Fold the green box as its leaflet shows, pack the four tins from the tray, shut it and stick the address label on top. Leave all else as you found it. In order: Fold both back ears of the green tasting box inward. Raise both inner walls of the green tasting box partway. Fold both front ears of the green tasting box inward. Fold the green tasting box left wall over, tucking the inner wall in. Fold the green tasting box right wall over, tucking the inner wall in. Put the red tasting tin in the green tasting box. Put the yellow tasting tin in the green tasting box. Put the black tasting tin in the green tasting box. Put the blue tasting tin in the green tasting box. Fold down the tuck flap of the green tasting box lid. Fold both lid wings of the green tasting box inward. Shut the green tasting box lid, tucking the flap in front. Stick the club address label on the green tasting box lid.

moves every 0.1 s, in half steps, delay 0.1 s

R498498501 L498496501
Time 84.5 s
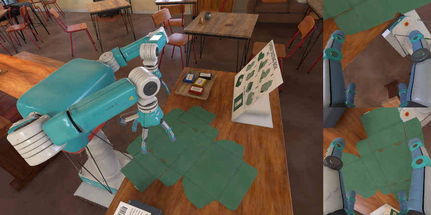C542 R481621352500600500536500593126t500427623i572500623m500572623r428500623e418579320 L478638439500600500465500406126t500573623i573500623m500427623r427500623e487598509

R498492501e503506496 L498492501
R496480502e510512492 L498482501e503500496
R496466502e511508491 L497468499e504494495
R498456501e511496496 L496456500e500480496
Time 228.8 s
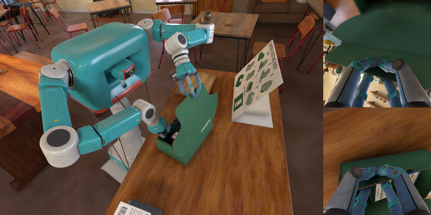C542 R488663389531592524594466510002t500493622i507500622m500508623r492500623e418601330 L520610392528567431515568572003t500508622i508500623m500492624r493500623e546588487

L486528512479500470500
L489528509479500470500
L492528507479498470500
L494528506479498470500t500486491i475499482r523499483
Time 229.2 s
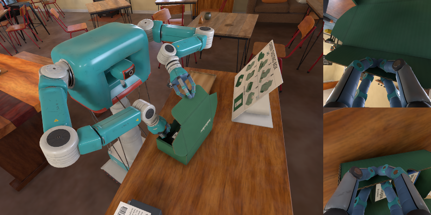C542 R488663389531592524594466510002t500493622i507500622m500508623r492500623e418601330 L517614394540546421531575559002t500508622i508500623m500493624r493500623e546594488

L499526503479498470500i475499482r522499483
L502524499479498470500i476499483r522499484
L511522491480498472500i476499483r522499484e494528501
L528520480484500475500i476498483r522498484e493522504
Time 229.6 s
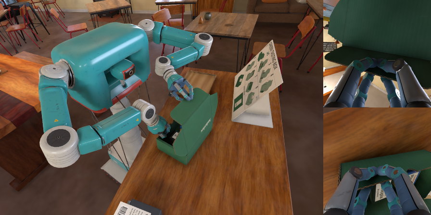C542 R488663389531592524594466510002t500493622i507500622m500508623r492500623e418601330 L517618395548522415547575546002t500508622i508500623m500493624r493500622e545604488

L540524469484500475500i476498483r522498484e494528506
L549532464481498474500i476498483r522498484e490538503
L549536464481498474500i476498483r523498484e488538500
L543540467484498475500i476498483r523498484e486538496
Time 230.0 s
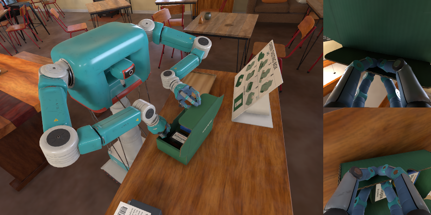C542 R488663389531592524594466510002t500493622i507500622m500508623r492500623e418601330 L525621388550499413562571535002t500508622i508500623m500493623r493500622e543609490

L537544472486498478500i475498483r523498484e484536493
L532546475488500482500i475498482r523498483
L523540483493500488500i475498482r523498483
L511528494i475498482r524498483
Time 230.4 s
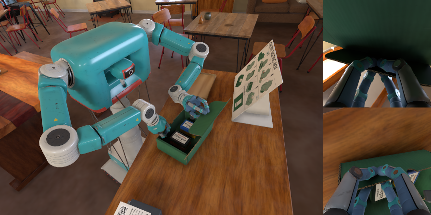C542 R488663389531592524594466510002t500493622i507500622m500508623r492500623e418600330 L533627382548480415573563526002t500509623i508500624m500493623r492500623e540616488

Li474498482r524498483
Ri477500483 Li474498482r524498483
Li474498482r524498483
Rt500508496i488500493m500488493r513500493 L494508506507498508500t500492496i486499492m500514492r513499493
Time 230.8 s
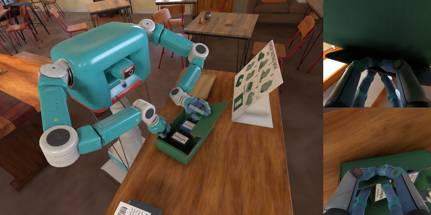C542 R488663389531592524594466510002t500493622i507500622m500508623r492500623e418601330 L534628382548478415575562525002t500509623i508500624m500493623r492500623e540617488

R498494501t500499500i499500500m500499500r501500500 L483494514509498511500t500499500i499500500m500501500r501500500
R498492501t500499500i502500500m500501500r499500500 L473480522514500517500t500501500i501500500m500498500r499500500
R498492501t500498499i503500499m500502499r498500499 L472468524521500525500t500503499i503500499m500497499r497500499
R499470498t500497499i503500499m500503499r497500499 L471460523524498530500t500504499i504500499m500497499r496500499e517456502
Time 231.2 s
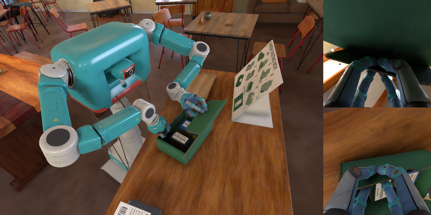C542 R488662389531592524594466510006t500491623i509500623m500510624r490500624e418600330 L529625385549488414569566530006t500510623i510500625m500491624r491500623e541616489

R498434496t500492500i508500500m500508499r491500499 L471456523524498530500t500508500i509500499m500490500r492500500e516450496
R495420475504500500500t500485500i514500501m500513500r486500500 L461456528522500527500t500512500i515500499m500483499r484500500e511454494
R489438440511502499500t500489501i512500501 L451458539520500523500i511500500m500483499r488500501e505466493
R485454415514504497500m500507501r493500501 L461468545518500524500t500505500m500492500r493500500e507470505
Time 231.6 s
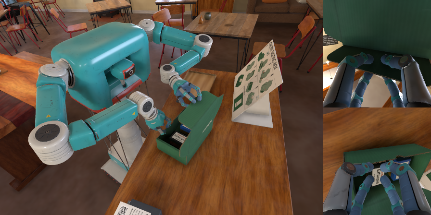C542 R487650385531592526594466509027t500479623i519500623m500519623r481500623e416594328 L522617391549514414553573542028t500521623i520500623m500480623r480500623e544606489

R482460409517504498500i503500500r497500500 L493484550515500528500i502500500m500498500e515474535
R486458412517502498500 L520492553515502531500m500502500e521468564
R486458412515502498500 L526494554515502531500m500502500
R493458413514504497500 L525492553515502531500
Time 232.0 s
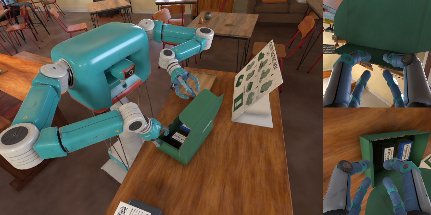C542 R484641365533587536593464503034t500476623i524500623m500524623r476500623e400590324 L521615402543534417537578551035t500524623i524500623m500475623r476500623e547599496

R507458418514504497500 L525494553515504531500
R530458426515504498500 L525494553514504533500
R550456433515502498500 L525496553514502533500
R559456438514502497500 L525496550515502531500
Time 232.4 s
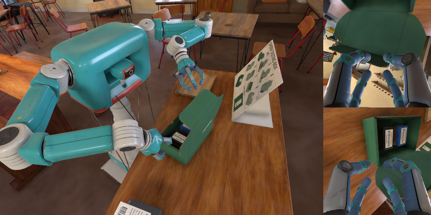C542 R488632347536582545593462495034t500476623i524500623m500524623r476500623e396589323 L526614414531552420519579559034t500524623i524500623m500476623r476500623e549591514

R565456439514504497500e568498515 L529498548516504530500
R557478462512504498500e562498516 L537500539516504532500
R541520505 L548508524516502532500
R531550531 L552512512515502531500
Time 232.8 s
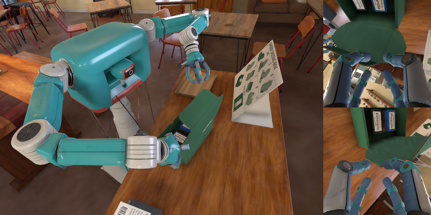C542 R501626338538577552592461490034t500476623i524500623m500524623r476500623e410589326 L533615423515566427502574567034t500524623i524500623m500476623r476500623e547583530

R527556536 L553514509515502531500
R518538529 L554516511515502531500
R508516514 L555516513516502532500
L553514509516504532500
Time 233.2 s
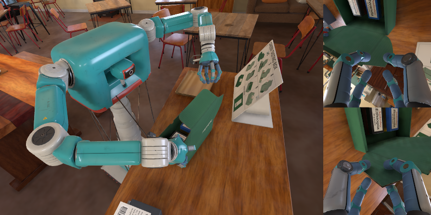C542 R506637345538577552592461490034t500476623i524500623m500524623r476500623e415595328 L545619426497575434487565575034t500524623i524500623m500476623r476500623e546582533

R498498501 L551514506515504531500
L546510493513502532500
L539506472515502531500
L535502456515502531500
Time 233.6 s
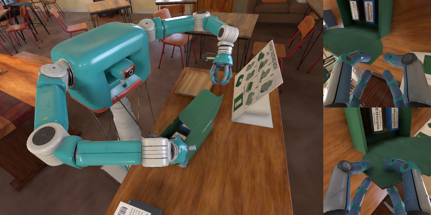C542 R506637345538577552592461490034t500476623i524500623m500524623r476500623e415595328 L556622425476579443474551582034t500524623i524500623m500476623r476500623e548586527

L533502452515502531500
R498496501 L519516455511502524500
L490538462e499516448
L473552464
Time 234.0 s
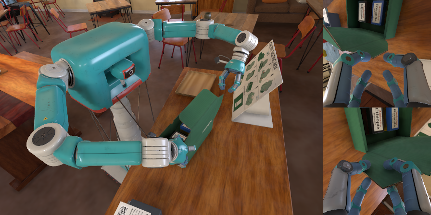C542 R506637344538577552592461490034t500476623i524500623m500524623r476500623e415595328 L560625415459577451467538587034t500524623i524500623m500476623r476500623e549590507

L471552468
L478540476
L489516488
hold
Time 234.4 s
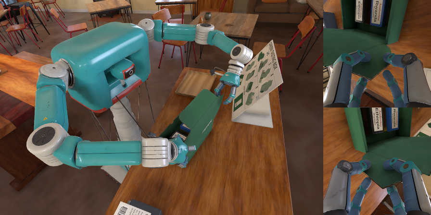C542 R506637344538577552592461490034t500476623i524500623m500524623r476500623e415595328 L555635408460577451467538586034t500524623i524500623m500476623r476500623e549595502

hold
L499496503
Rt500505500i495500500m500495500r505500500 Lt500495500i495500500m500504500r504500500
hold
Rt500505500i495500500m500494500r505500500 Lt500495500i495500500m500504500r504500500
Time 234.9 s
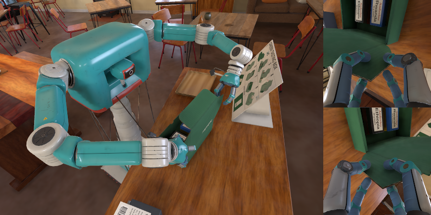C542 R506637344538577552592461490032t500477623i523500623m500523623r477500623e415595328 L555635408460577451467538586032t500522623i523500623m500477623r477500623e549595502

Rt500505500i495500500m500494500r505500500 Lt500495500i494500500m500504500r504500500
Rt500505500i495500500m500494500r505500500 Lt500496500i495500500m500504500r504500500
Rt500505500i495500500m500494500r505500500 Lt500495500i494500499m500504500r504500500
Rt500505500i494500500m500494500r505500500 Lt500495500i494500499m500504500r504500500
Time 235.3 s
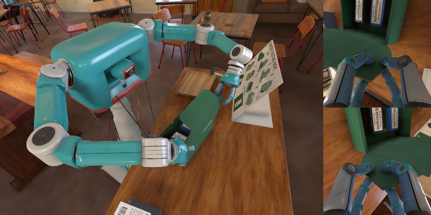C542 R506637344538577552592461490019t500484623i518500623m500516624r483500623e415595328 L555635409460577451467538586021t500516623i517500624m500482623r482500623e549595502

Rt500505500i494500500m500494500r505500500 Lt500495500i494500499m500504500r504500500
Rt500506500i494500500m500494500r506500500 Lt500495500i495500500m500505500r504500500
Rt500506499i493500499m500493499r506500499 Lt500495500i495500500m500505500r505500500
Rt500503499i495500499m500495499r506500499 Lt500495500i495500500m500505500r505500500
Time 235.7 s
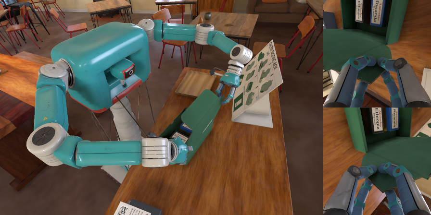C542 R506637344538577552592461490007t500490624i512500624m500510624r488500624e415595328 L555635409460577451467538586011t500510623i512500623m500486623r486500623e549595502

Rt500503498i495500497m500494497r505500498 Lt500500499i499500500m500505500r503500500
Rt500508496i489500494m500488493r510500494 Lm500505500r500500499
Rt500512493i483500490m500482489r516500490 Lt500494497i492500496m500506497r507500497
Rt500512493i483500489m500482488r516500490 Lt500489495i486500492m500511493r513500493
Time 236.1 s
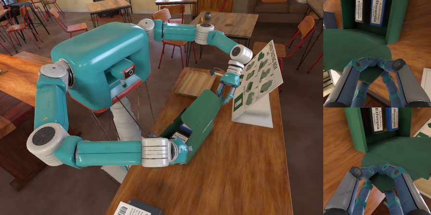C542 R506637345538577552592461490002t500492623i510500624m500508624r491500623e415595328 L555635409460577451467538586005t500509623i510500624m500491624r488500623e549595502

Lt500487493i481500488m500515489r517500490
R495496503498508501500i484500490 L495496503502492499500t500490495i485500491m500513492r513500493
R489496509496524500500 L487496509501476497500t500492496i488500494m500510494r510500495
R483494514495534498500 L480494513499466494500
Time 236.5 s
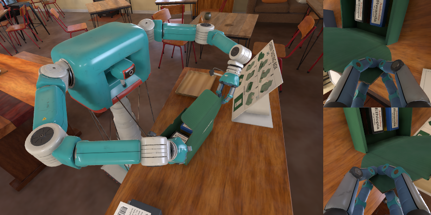C542 R506637345540577549591462486001t500492623i509500623m500507623r492500623e414595328 L555635409463578449463538585002t500507623i508500623m500492623r490500622e549595502

R480496518496536497500 L478494514499464494500
R484496516496538497500 L481496511497464495500i488501493r511501494
R486498517495538498500 L480496509497464495500t500491495i487501492e501472534
R487498518495536498500 L477494508498464496500t500490494i485501491m500512492r513501492e500470525
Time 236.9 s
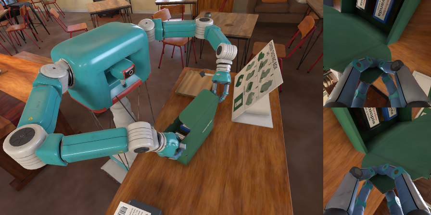C542 R503637348553578533583459463001t500493623i509500623m500507623r491500623e404592325 L551635411482578441443541571002t500507623i508500623m500491623r490500623e550591513

R486498519496538497500e483470498 L476494506498464496500t500489494i484501490m500514491r515501491e501470518
R488500520498538496500 L478496505497464495500i483501490m500515491r516501491e499478510
R489500522497538495500 L477498504497462495500i483501490r516501491
R490500524497538495500 L474498503496462497500i483501490r516501491
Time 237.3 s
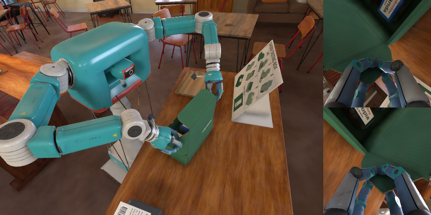C542 R501637352562577515569455443001t500493623i509500623m500507623r491500623e399586324 L547635412502578437428545553002t500506623i508500623m500491622r490500623e549585517

R493502524498538496500 L473498501495462496500i483501490r516501491
R494502526498538496500 L473498497495462496500
R495502528497538495500 L472498495494462497500
R501502527498536496500 L473498492495464498500
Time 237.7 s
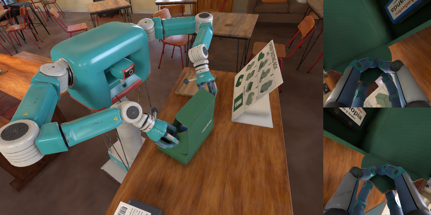C542 R499637356566575495549452428001t500492623i509500623m500507623r492500623e401587324 L542635413522575438418548530002t500506623i508500623m500491622r490500623e549586515

R505500525501534497500 L476498490497466499500i484501490r515501491
R507500526502534499500 L479496487498466501500t500489493i484501490r514501492
R509500525502532499500 L480494484498466501500e496510443
R512498525502530499500i486500492 L479496482498470501500e493508442
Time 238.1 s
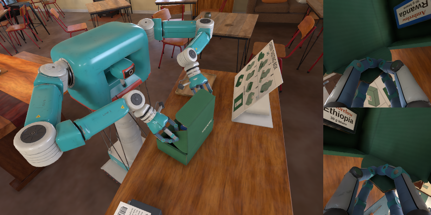C542 R500637361564573478528451417002t500492623i508500623m500508624r492500622e409591326 L538635411537574444413549506002t500507623i507500623m500491623r491500622e549591507

R514498525502526499500 L480496481500474500500i485501490r513501492e491508443
R508504523494516494500 L480502488494484494500i485501490m501516490r513501492e491514459
R493514524486506483500r513500492 L474510503485494481500i485501491r512501493e495526482
R482522526479500475500 L470518512480502472500i485501491r512501493e494538494
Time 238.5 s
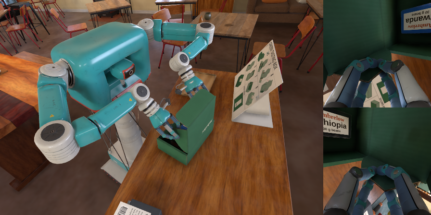C542 R501637364562570465510448415003t500492623i508500623m500509624r493500622e419595330 L535636409550570449415552489004t500507623i507500623m500490623r492500622e548593496

R480526522478496473500 L471520514479504470500i485501491m501517489r512501493e494544497
R484528520478496473500 L475522512477504471500i485501491m501517489r512501493e494544497
R485530518479496475500 L476522511480504472500i485501491m501518489r512501493
R485530515479496475500 L480522509481504474500i485501491m501518489r511501493
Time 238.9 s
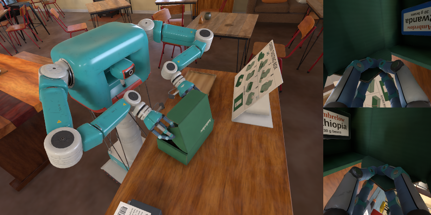C542 R497642367575548455497434425003t500492623i508500623m500509624r493500622e418604331 L531641412563549439428566479004t500507623i507500623m500490623r492500622e547601496

R487530514478498478500e501546513 L482524508481504474500i485501491m501518489r511501493
R488532511478498478500e502542515 L483526511483504473500i485501491m501518489r511501493
R490530508481498478500i487501492m500480487e499540514 L487524509484502475500i485501491m501518489r512501494
R492524507485498485500 L489516506488502482500
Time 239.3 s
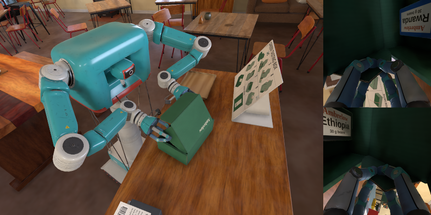C542 R493647369583526450484426435003t500492623i508500623m500509624r492500622e418614334 L528646415569528433441574469004t500507623i507500623m500490623r491500622e544611495

L495508503
Ri487501492r512501492 L497500499500502496500
R500504500i487501492r512501492 L499498498
Ri487501493r512501493
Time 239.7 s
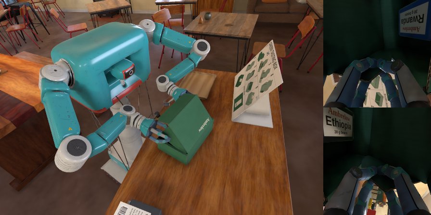C542 R493649370584519449480424438003t500492623i508500623m500509624r492500622e418617335 L527647415570520432445576466004t500507623i507500623m500490623r491500622e543615495

Ri487501493r512501493 Lt500494497i492501496m501509495r506501497
Ri487501493r512501493 L498500501t500499500i499500500m500501500r501500500
Ri487501492r512501493 L499498503t500502500i501500500m500498500r499500500
Ri487501492m500479487r512501493 L500498504t500503500i503500500m500497500r498500500
Ri487502492r512502493 L502498504t500504499i504500499m500496499r497500499
Ri487502492r512502493 Lt500508499i509500499m500492499r492500499
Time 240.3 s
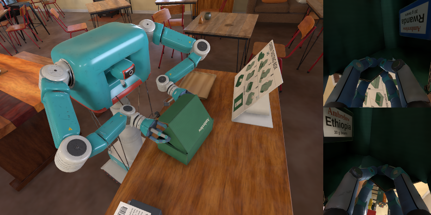C542 R493649370584520450480424438003t500492623i508500623m500509624r492500622e418617335 L527647416570520431445576466009t500510624i509500623m500488623r489500623e543615496

Ri487502493r512502494 Lt500509499i508500500m500491500r493500500
Ri488502493r512502494 Lt500506500m500496501r495500501
Ri488502492r512502493 Lm500500501
Ri487502493r512502493 Lt500499500
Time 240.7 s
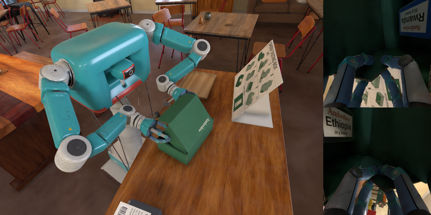C542 R493649370584520450481424438003t500492623i508500623m500509624r492500622e418617335 L527647416570520431445577467025t500518623i517500623m500480623r483500623e543615496

Ri488502493r512502493 L499498503t500499500
Ri488502493r512502493 L492498507
Ri488502492r512502493 L481498515e493520508
Ri488502493m500479486r512502493 L462498530e485544518
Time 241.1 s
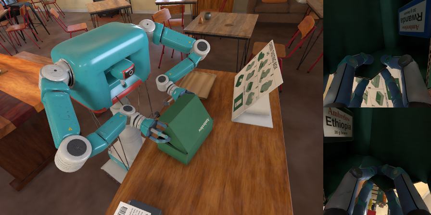C542 R493649370584520450481424438003t500492623i508500623m500509624r492500622e418617335 L526647417570520432445577467023t500518623i518500623m500482623r482500623e543615496

Ri488502493r512502493 L450496541e478560526
Ri488502493r512502493 L461494537e481550527
Ri488502493r511502493 L481494527e489528522
Rt500512493i488502493r511502493 L494496515e495510512
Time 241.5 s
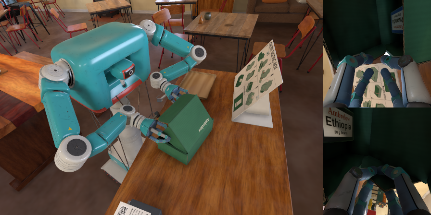C542 R493649370584520450481424438003t500492623i508500623m500509624r492500622e418617335 L518647424570521432445577467023t500518623i518500623m500482623r482500623e539626501

Ri488502493r511502493
Ri488503493r511503494
Ri488503493r511503494
Ri488503493r511503494 L505498504t500505500i505500500m500496500r496500500
Ri488503493r511503494 L532498528501500502500t500513500i513500500m500487500r487500500
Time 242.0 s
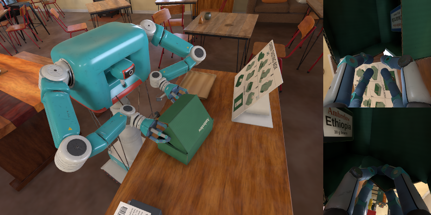C542 R493649370584520450481424438003t500492623i508500623m500509624r492500622e418617335 L518647426570520432445577467023t500518623i518500623m500482623r482500623e539627503

Ri488503493r511503494 L562496550505500504500t500520500i521500500m500480500r480500500e529450582
Ri488503494r511503494 L579496543511500512500t500524500i525500500m500475500r475500500e533426585
Ri488503494m500478486r511503494 L580498524517500523500t500520500i521500500m500479500r479500500e528414571
Ri488503493r511503494 L563496511522500527500t500512500e522418547
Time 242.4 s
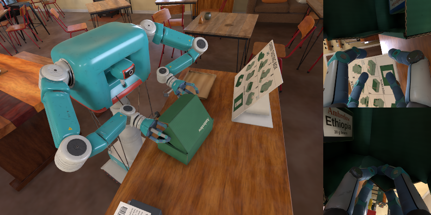C542 R493649370584520450481424438003t500492623i508500623m500509624r492500622e417617335 L529647433569527433442576470061t500538623i536500623m500464624r464500624e544617517

Ri488503493r511503494 L546494504523500529500e515426528
Ri488503493r511503494 L537492500523500529500
Ri488503493r511503494 L537492500523498529500
Ri488503493r511503494 L535494501523498529500
